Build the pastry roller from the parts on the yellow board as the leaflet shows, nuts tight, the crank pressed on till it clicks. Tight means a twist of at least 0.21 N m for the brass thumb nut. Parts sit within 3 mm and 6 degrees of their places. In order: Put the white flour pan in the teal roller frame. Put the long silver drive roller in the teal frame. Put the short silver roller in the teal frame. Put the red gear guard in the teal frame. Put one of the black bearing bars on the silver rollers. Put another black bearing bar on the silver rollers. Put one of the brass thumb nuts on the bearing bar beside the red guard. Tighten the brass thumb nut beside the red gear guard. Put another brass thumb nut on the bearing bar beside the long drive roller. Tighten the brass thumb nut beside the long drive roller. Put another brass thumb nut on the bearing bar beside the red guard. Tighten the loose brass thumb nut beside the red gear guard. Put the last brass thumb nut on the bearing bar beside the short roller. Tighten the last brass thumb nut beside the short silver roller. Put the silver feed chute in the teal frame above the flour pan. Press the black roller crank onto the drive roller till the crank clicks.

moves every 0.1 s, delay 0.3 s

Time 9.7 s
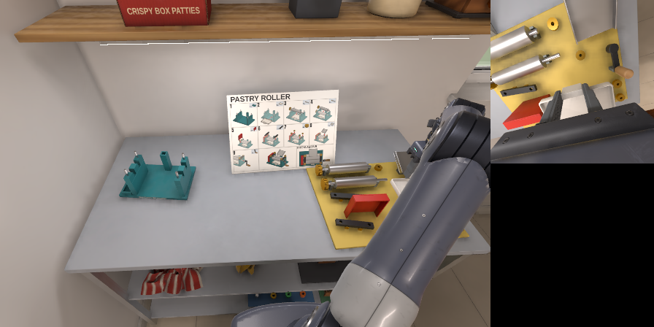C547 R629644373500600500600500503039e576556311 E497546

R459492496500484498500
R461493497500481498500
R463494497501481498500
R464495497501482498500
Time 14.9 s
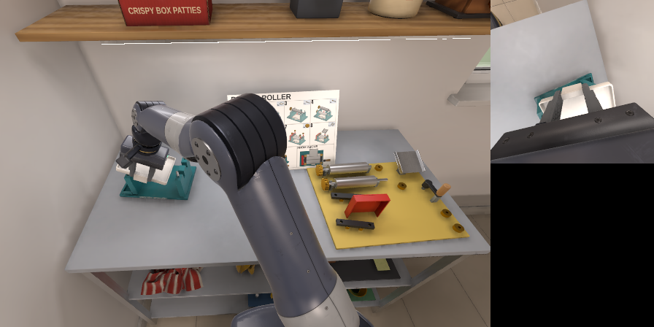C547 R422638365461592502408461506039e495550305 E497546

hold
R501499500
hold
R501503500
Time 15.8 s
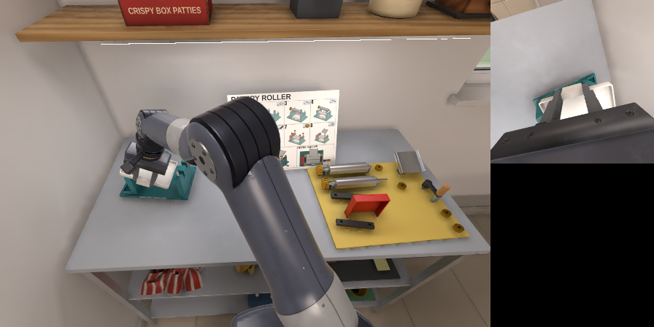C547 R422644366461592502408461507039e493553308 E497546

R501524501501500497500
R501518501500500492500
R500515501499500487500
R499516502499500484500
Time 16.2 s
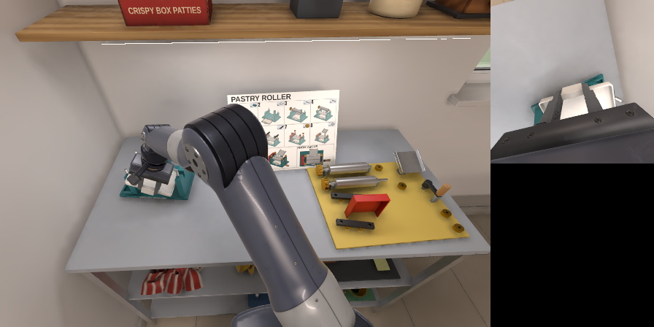C547 R422657367462593502408462507039e490558311 E497546

R499517504499500484500
R500516506500500484500
R501513508500500486500
R501511510500500491500
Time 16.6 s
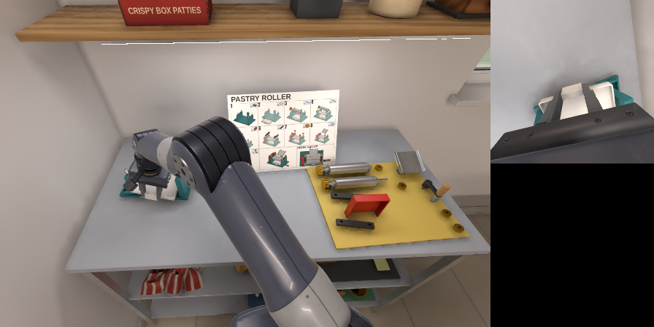C547 R421663368479598500402479507039e484565313 E497546

R502508513500500495500
R502504516
R502502515
R502502512
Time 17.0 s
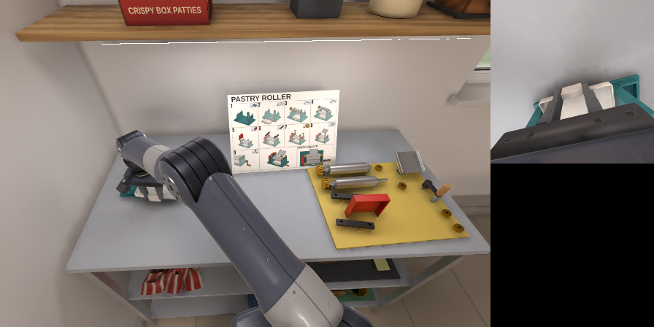C547 R421671372500600499400500507039e477580318 E497546

R502501507
hold
hold
hold
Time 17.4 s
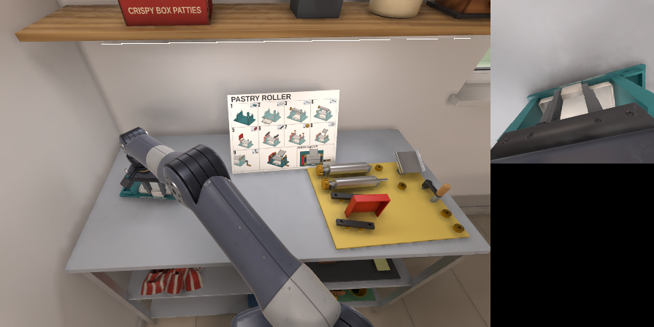C547 R422672378501600499400501507039e476585321 E497546

R500500500500500500517
hold
R501500499
hold
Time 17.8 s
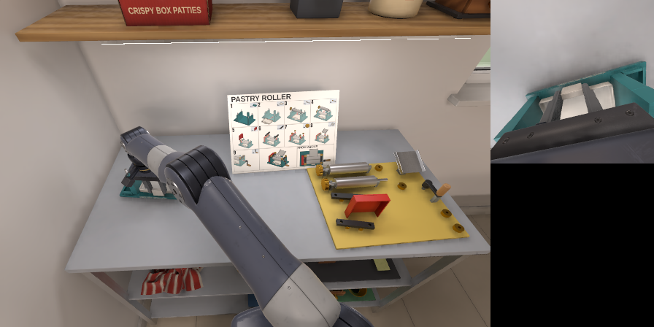C547 R421672379501600499400501507039e476586321 E497546

hold
hold
hold
hold
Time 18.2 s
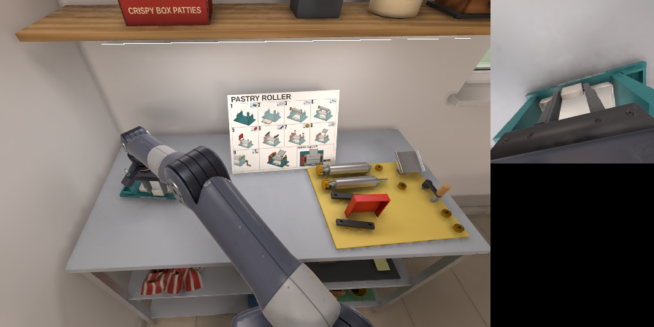C547 R422673379501600499400501507052e476586321 E497546

R501493499
R501485499
R501473499500501501500
R503461498500504501500
R510453494500507502500
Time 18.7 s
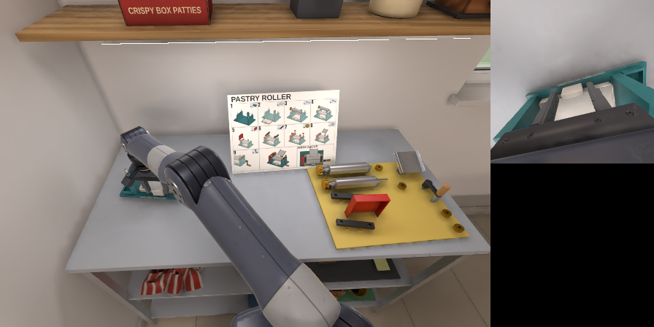C547 R422671379501600499400501507056e477584321 E497546

R520455489500509502500
R531462486501510502500
R541472485501511503500
R548481486500511503500
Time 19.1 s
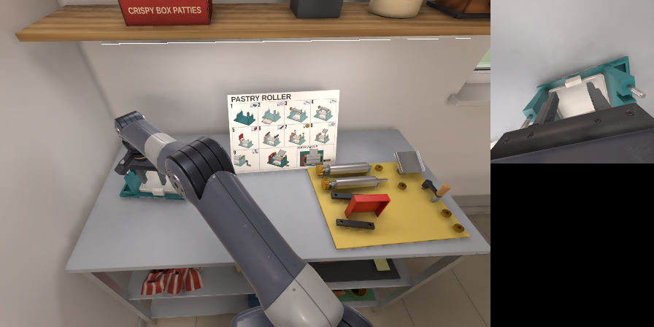C547 R424654377499600499401499515056e482571316 E497546

R551487488500511502500
R551492490501511502500
R552494491501510502500
R553496492501510502500
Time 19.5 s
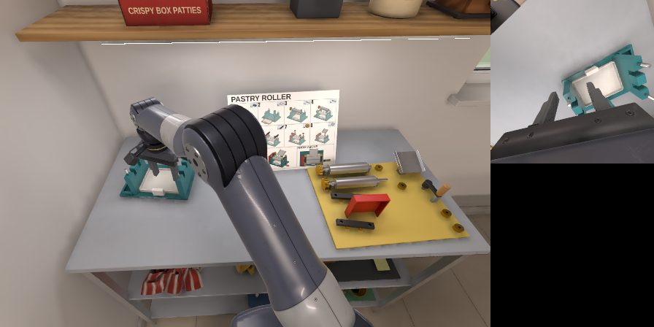C547 R442643371494600501405494531056e497551308 E497546

R553498494501511502500
R554499495501511502500
R553500496501511502500
R554500496501511502500
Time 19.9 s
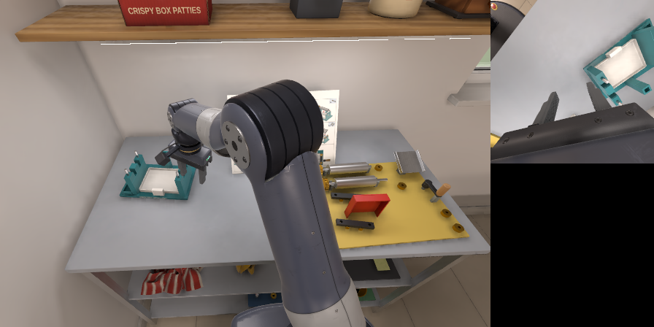C547 R465641368491600504411490545056e511541301 E497546

R554501497502511502500
R554502498502511502500
R553502499502511501500
R554503500502511501500
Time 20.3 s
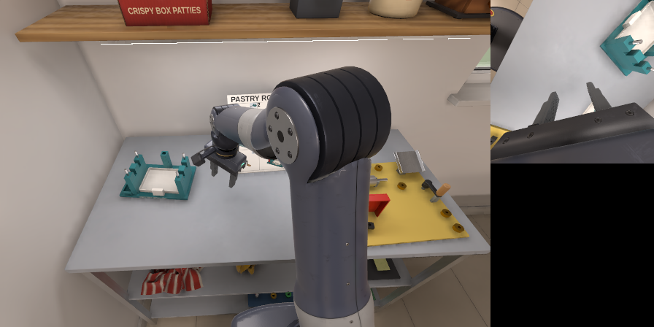C547 R488642366488599508421486559056e522536295 E497546

R554503501502511501500
R554503502502511501500
R553503503502511501500
R554504504502511501500
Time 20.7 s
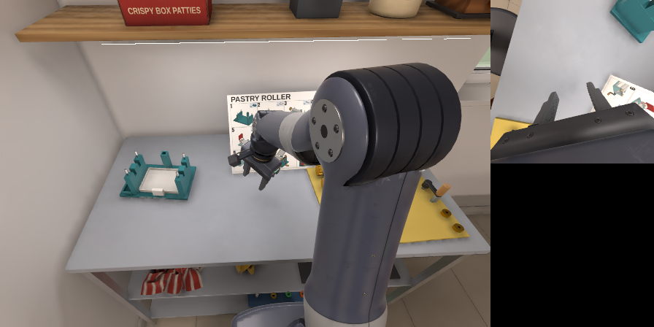C547 R511643366487598513433482571056e530533292 E497546

R554505504502511501500
R553505505502511501500
R553505506503511501500
R553505507503511501500
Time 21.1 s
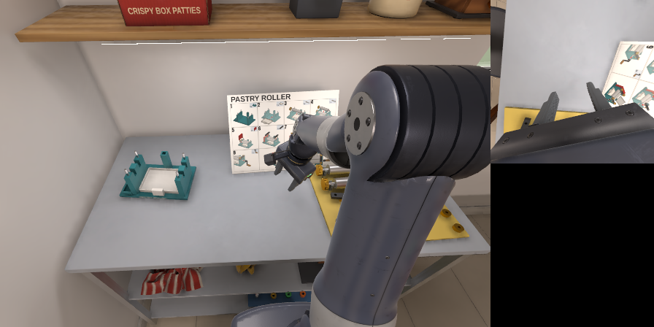C547 R534645367487597518446478581056e538533292 E497546

R553505508503511500500
R553506509502511500500
R553507510502510500500
R552508512503510500500
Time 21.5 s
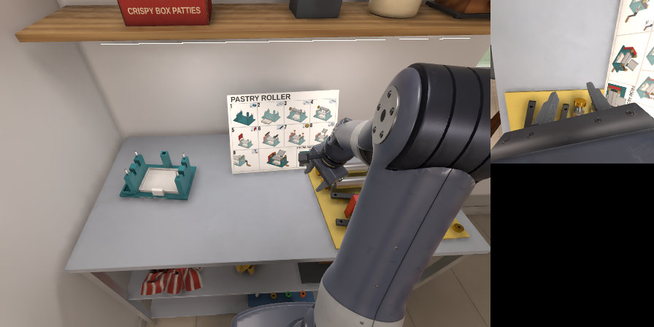C547 R558647370488596524461473588056e547535295 E497546

R550509514503510500500
R547512517503511500500
R544515520503511500500
R533516518502509500500
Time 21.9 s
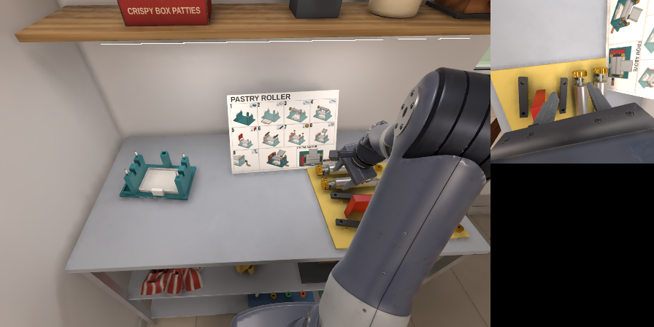C547 R581651375492595529475470592056e557541301 E497546

R519517514502507500500
R507512509502505500500
R501505503
hold
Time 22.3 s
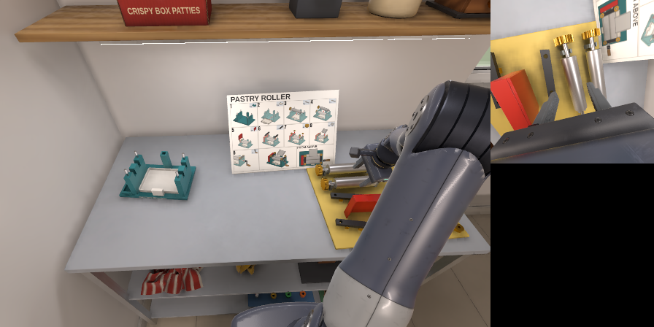C547 R597657382495594533489467594056e565548309 E497546

R499499499
hold
R500504500
R499511502499500500500
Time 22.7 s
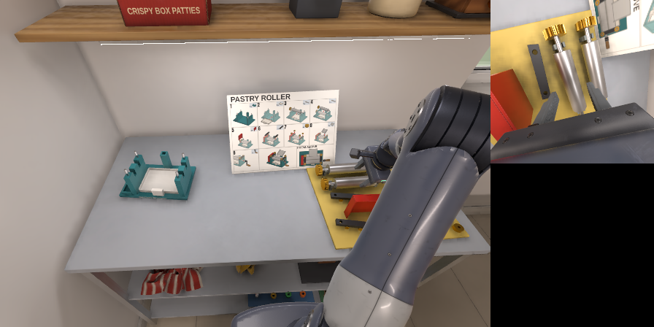C547 R598660384497594535492465593056e566549310 E497546

R498519505
R498525508
R499525508
R500519506
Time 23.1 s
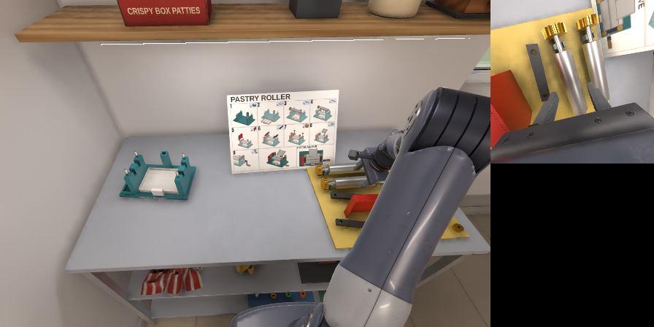C547 R598664385496594534492466594056e567552313 E497546

R500511504
hold
hold
R500499499500499500460
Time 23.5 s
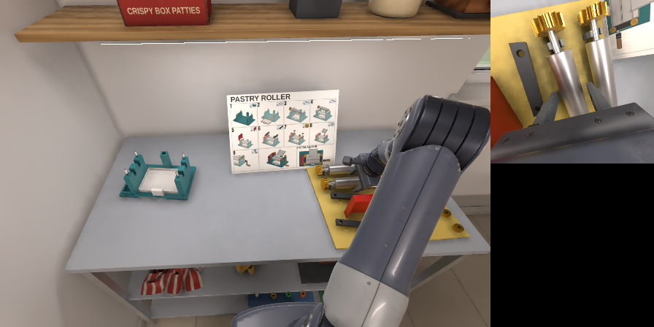C547 R598673388496594533492466594056e569557317 E497546

R500500499500499500460
R500500499500500500460
R500499499500500500460
R500499499500500500490
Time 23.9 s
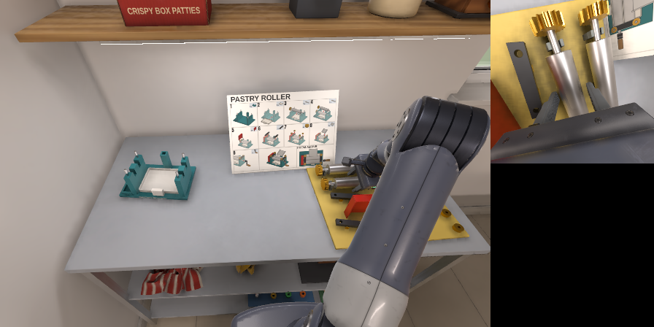C547 R598673389496594534491466594045e569558318 E497546

R500499499500500500490
R499499499500500500490
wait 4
R500490499
R498480499
R491470499501501499500
R481466499
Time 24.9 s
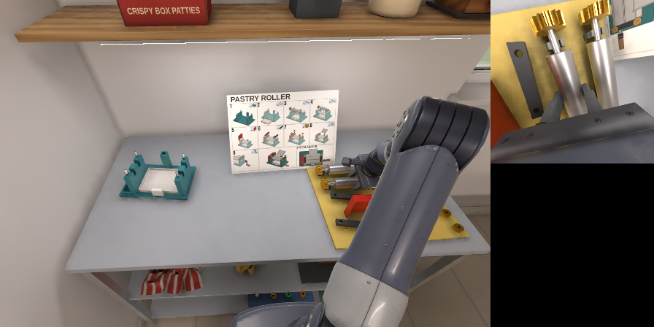C547 R597673388496594533491467594039e569557317 E497546

R468468499501501500500
R457471499
R451476499501501500500
R449478499
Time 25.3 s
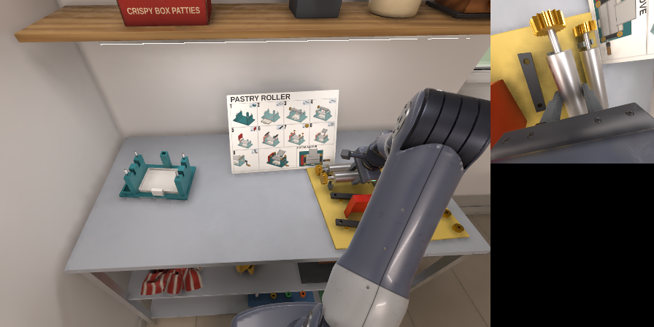C547 R593663388497594534492466594039e564551313 E497546

R449481498501501501500
R449482498501501501500
R447483499
R448485499500501500500
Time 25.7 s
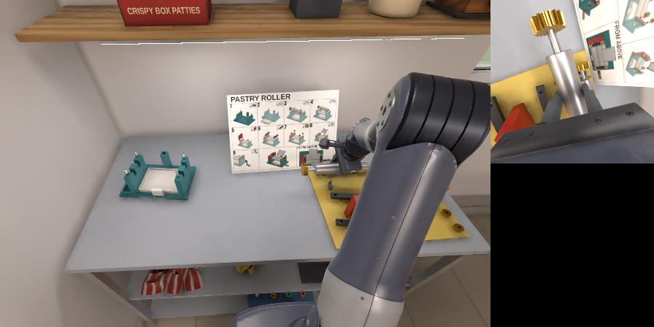C547 R571652388498594535494465594039e549542306 E497546

R448486498501502501500
R447487498
R448487498501501500500
R448488499
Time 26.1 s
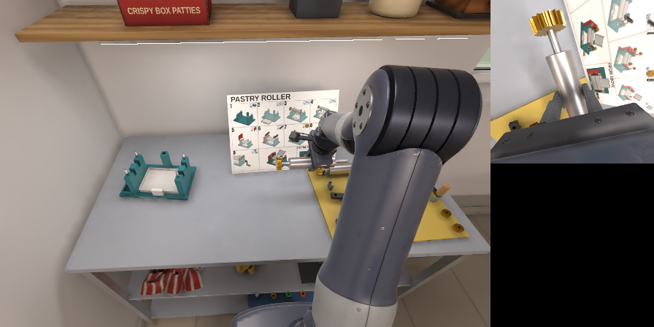C547 R551647388499594535495465593039e541538303 E497546

R448489499501501501500
R447489499
R447490498501501501500
R447491498501502500500
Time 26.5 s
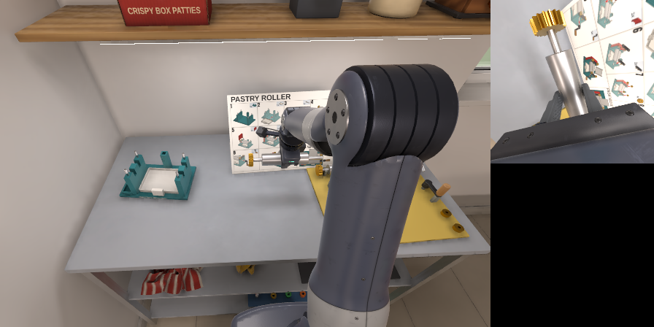C547 R524641388500593536497464593039e530536299 E497546

R447492498
R447492499501501501500
R447493499
R448493498500501501500
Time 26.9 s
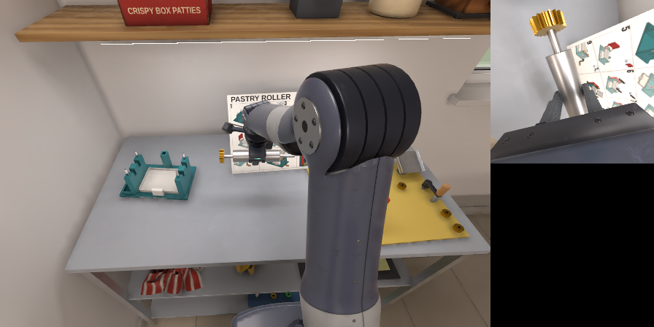C547 R501638388501593537500463593039e521537299 E497546

R447495498501501500500
R447495498501501500500
R447496498501501501500
R448498498501501501500
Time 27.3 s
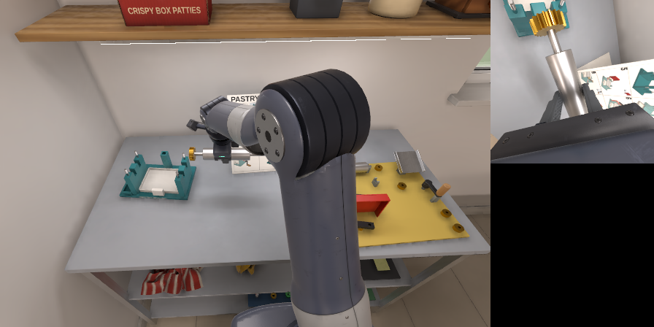C547 R478636388501593538502462593039e511541301 E497546

R448500498
R448501498501501501500
R448504499
R450508499501501500500
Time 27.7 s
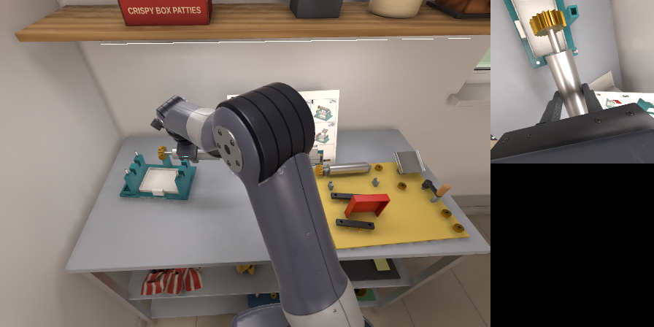C547 R457636388502592539503461592039e502546304 E497546

R453514498501501500500
R459519498501501501500
R474519498
R489516499
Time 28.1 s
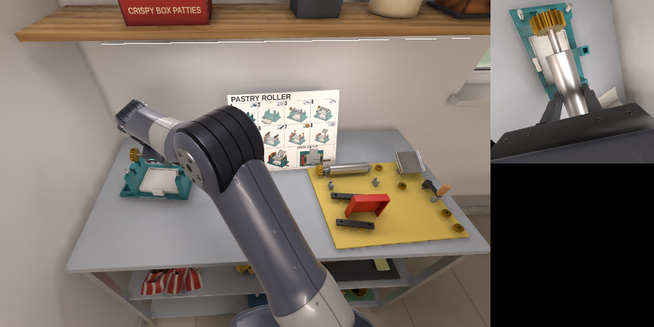C547 R431640388503592539505460592039e485560308 E497546

R498508499
hold
R501497499
hold
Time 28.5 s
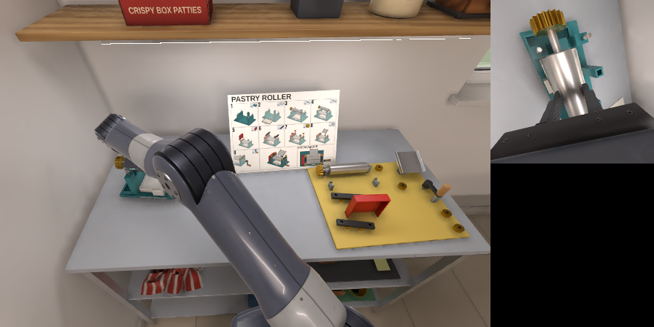C547 R421648388503592540506460591039e479568310 E497546

hold
R502499499501501500500
R503501500
R502504500501500500500
R501506499
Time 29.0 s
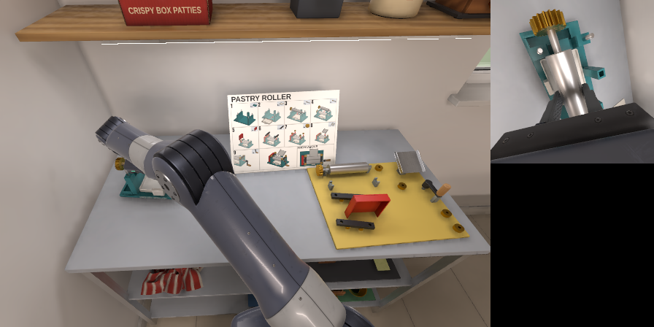C547 R421649388503592540506460591039e479568310 E497546

R501508498
R501509499
R501510499
R501510499
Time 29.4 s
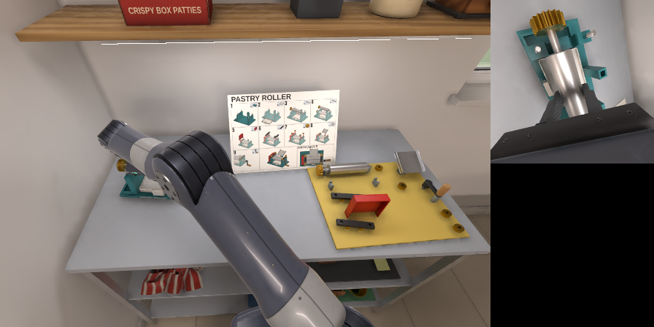C547 R421652388503591541506459591039e478569311 E497546

R501509498
R502509499
R501507499
R501504499
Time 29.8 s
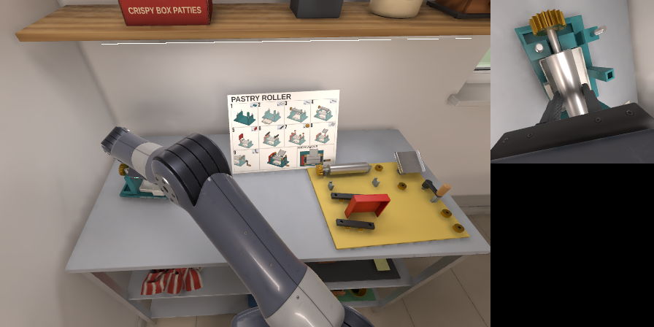C547 R421657388503591541506459591039e478571311 E497546

hold
hold
hold
hold
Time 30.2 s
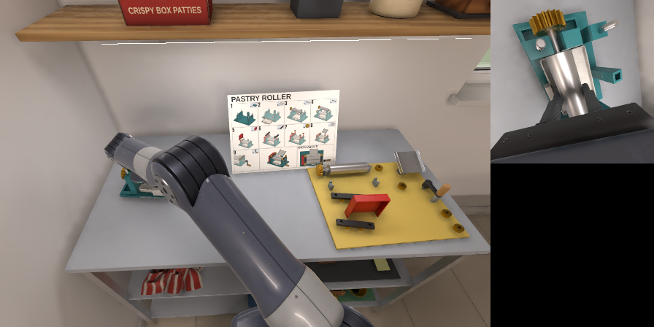C547 R421661388503591541506459591039e477572312 E497546

R502498500
R503498500
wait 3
R502499500500500500513
hold
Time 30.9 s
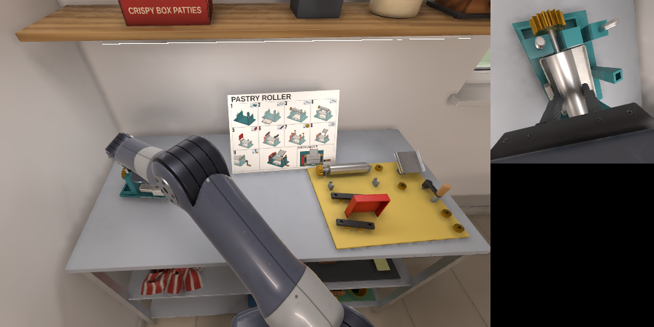C547 R422661388503591541506459591039e477572312 E497546

hold
hold
R500499498
R500492496
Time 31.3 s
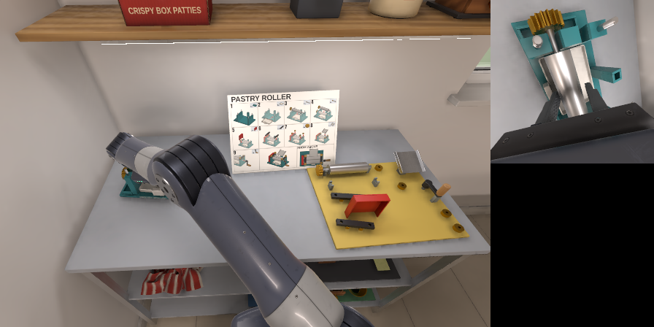C547 R422661388503591541506459591052e477572312 E497546

R501483492
R502475491
R504471492
R514466495500499501500
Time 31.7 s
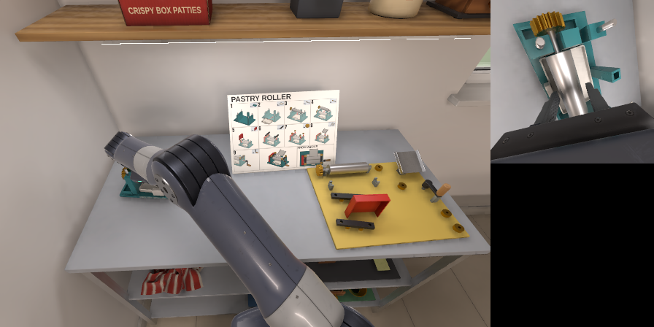C547 R422658387503591541506459591052e478570311 E497546

R527464497500499501504
R539467500500499502500
R547475500500498502500
R551482502500498501500
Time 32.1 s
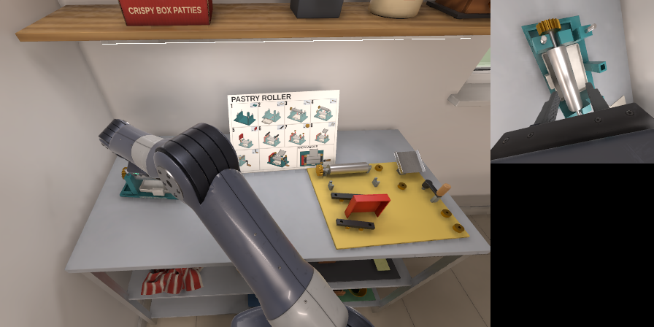C547 R428644385502591541505459591054e484559307 E497546

R553487502500498501500
R554492503500498501500
R555494503500498501500
R554497503500499501500
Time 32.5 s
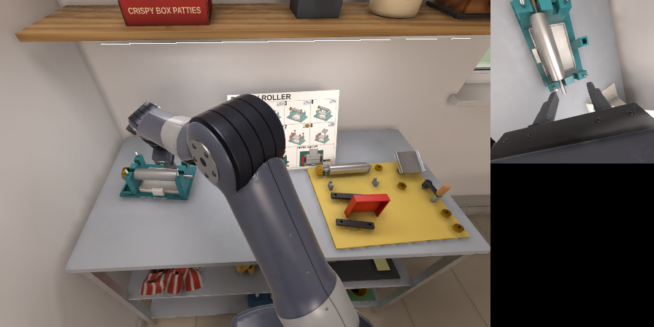C547 R449636386498591541503459591056e499546302 E497546

R555498503500499501500
R555500504500498501500
R555501504500498501500
R554503504500498501500
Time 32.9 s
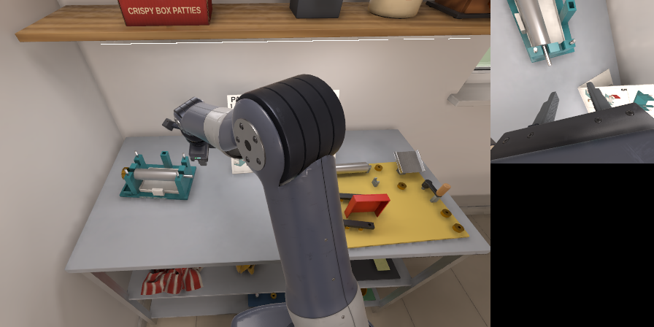C547 R472634387495591541502459591056e512539299 E497546

R555503504500498502500
R554504503500498502500
R554505504500498501500
R553506504500498501500
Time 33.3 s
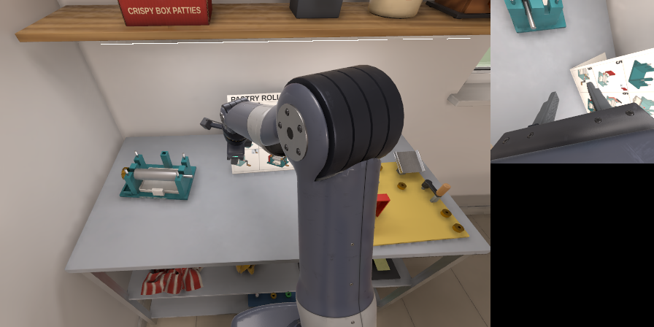C547 R496636389491591541500459591056e523536297 E497546

R554507504500498501500
R554507504500498501500
R553508504500498501500
R553509505500498501500
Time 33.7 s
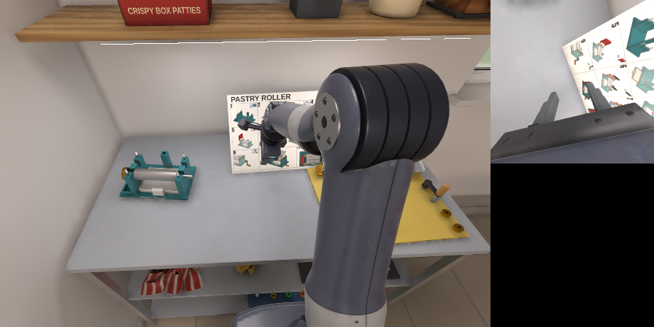C547 R519638391488591540498459591056e532536298 E497546

R553509505
R553510505500498501500
R553511504500498501500
R553511505500498501500
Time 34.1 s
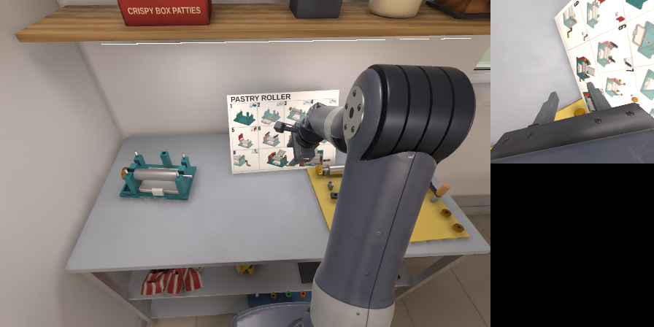C547 R543642393485590540496459591056e541538303 E497546

R552512505500498501500
R552513505500499501500
R551514506500499501500
R548516506500498501500
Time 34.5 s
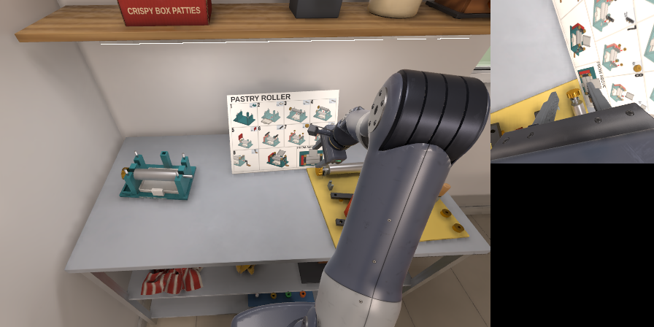C547 R566648395481590539494459591056e553544309 E497546

R545517506
R533516505500499500500
R520514504500499500500
R509508503
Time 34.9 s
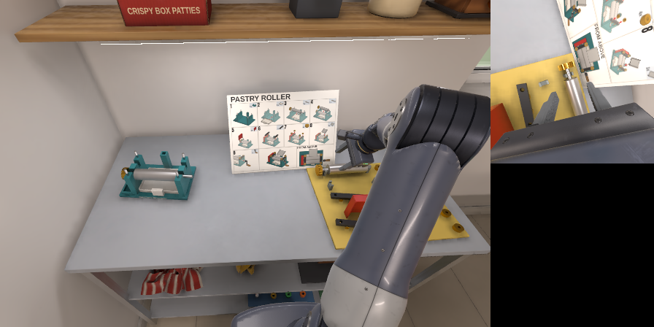C547 R585654397478590538493460591056e563551314 E497546

hold
hold
hold
hold
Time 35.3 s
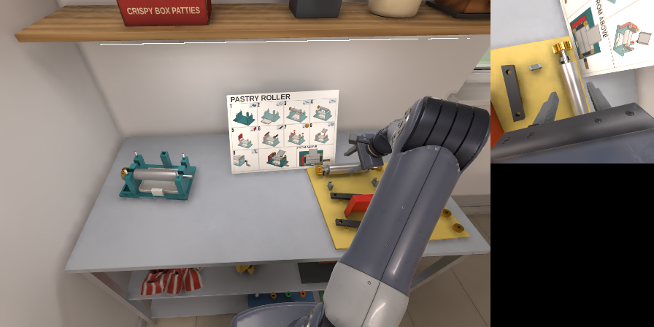C547 R593659399478590538492460591056e570558318 E497546

R499500499
R498500498
hold
hold
hold
